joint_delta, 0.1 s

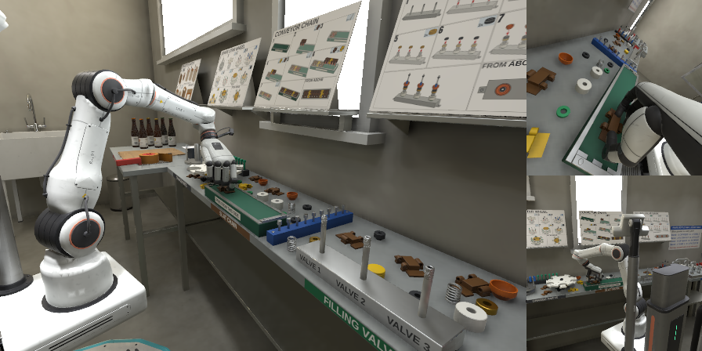R joints -14 14 94 -69 113 87, 555 -6 42, -1 0 -100, -26 -96 0, 19, tips 24 38 154, 24 96 156, 9 61 97, -14 57 87, -30 57 78. Torso joints 267. Base. Camera -106 -788 364, 72 64 -25, 67 -75 1

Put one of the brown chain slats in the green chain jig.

R500500500500500500485t500507497i501492498m500500496r500501496l500501497
